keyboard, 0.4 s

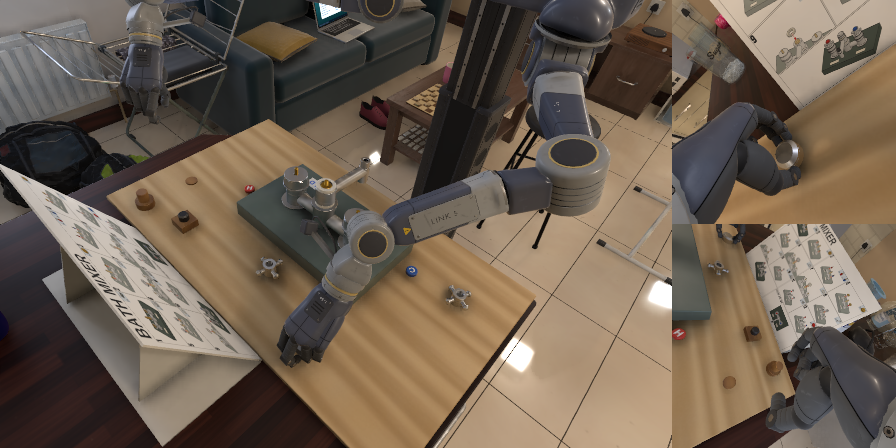R -329 525 779, 0 100 0, 3 0 -100, 29, tips 16 16 107, 16 77 107, 7 44 74, -10 40 66, -21 39 60. L -5 683 351, -1 100 -1, 68 2 73, 34, tips 15 -22 124, 23 -72 125, 6 -71 125, -10 -40 66, -21 -39 59. Base. Camera 713, 5 73 68, 100 -7 0

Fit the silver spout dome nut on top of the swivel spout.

R> x1 L> x17 thumb 1 -9 -2 index 0 3 -1 middle 0 3 -1 ring 0 0 -3 little -1 0 -2
